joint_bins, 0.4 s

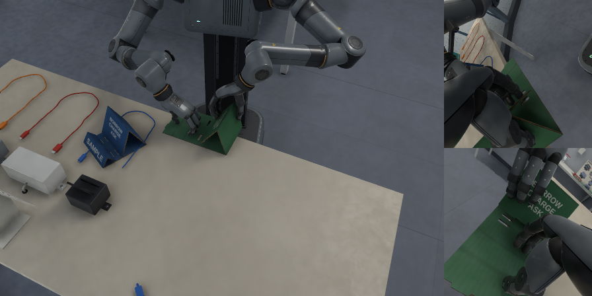R joints 22 34 -28 122 61 -83 -21, 473 -54 799, -1 1 -100, 24 97 1, 49, tips 17 14 123, 27 79 124, 6 80 124, -16 80 121. L joints 33 62 -37 135 81 -69 -42, 441 88 842, 29 4 -96, 23 97 11, 56, tips 17 -8 123, 27 -82 125, 6 -81 125, -15 -76 121. Torso joints 544. Camera 1354 221 1771, -63 -10 -77, -17 98 1

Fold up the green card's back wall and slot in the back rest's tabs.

128 128 128 128 128 128 128 91 128 127 129 128 129 129 128 128 128 128 128 128 128 125 124 126 125 129 126 142 128 128 128 128 128 128 128 128 128 128 128 128 128
